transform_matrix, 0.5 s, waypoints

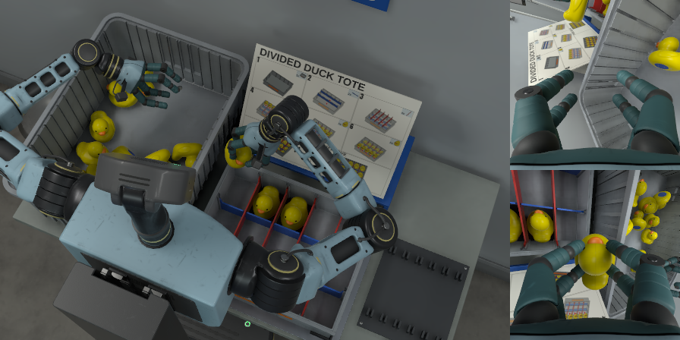R 380 -23 263, -15 43 -89, -11 89 45, 25, tips 19 -20 130, 19 21 131, -19 21 131, -19 -21 131. L 463 218 264, 18 -85 -49, -33 42 -85, 53, tips 18 35 131, 19 -35 131, -19 -33 131, -19 33 131. Base. Camera -240 -343 1699, 37 18 -91, 40 -92 -1
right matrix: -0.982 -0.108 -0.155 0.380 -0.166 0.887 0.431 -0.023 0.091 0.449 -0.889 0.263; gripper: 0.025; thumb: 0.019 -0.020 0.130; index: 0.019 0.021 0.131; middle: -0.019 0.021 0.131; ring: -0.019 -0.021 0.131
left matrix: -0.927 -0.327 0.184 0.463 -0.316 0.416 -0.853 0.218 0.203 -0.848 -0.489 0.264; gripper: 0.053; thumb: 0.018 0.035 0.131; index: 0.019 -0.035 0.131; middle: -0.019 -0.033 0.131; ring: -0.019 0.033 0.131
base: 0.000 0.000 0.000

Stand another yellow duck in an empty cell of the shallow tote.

right matrix: -0.974 -0.044 -0.222 0.366 -0.085 0.980 0.180 -0.158 0.210 0.195 -0.958 0.213; gripper: 0.010; thumb: 0.019 -0.008 0.126; index: 0.019 0.003 0.123; middle: -0.019 0.001 0.123; ring: -0.019 -0.003 0.124
left matrix: -0.044 -0.880 0.474 0.510 -0.843 -0.222 -0.491 0.344 0.537 -0.421 -0.731 0.194; index: 0.019 -0.034 0.131; middle: -0.019 -0.034 0.131; ring: -0.019 0.034 0.131
